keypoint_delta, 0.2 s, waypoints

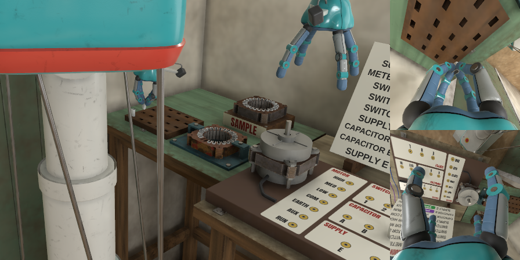R 231 212 780, 0 100 0, -28 0 96, 126, tips 0 -73 123, 72 0 123, 0 72 123, -72 0 123. L -117 451 1241, -13 98 15, 65 20 -73, 10, tips 0 12 124, 8 0 123, 0 -11 124, -9 0 123. Base. Camera 534, 2 40 92, 100 -6 0

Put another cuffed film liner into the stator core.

R500500500 L529498470499498502521504495t500495498i495500497m500508496r506500497 B500500500
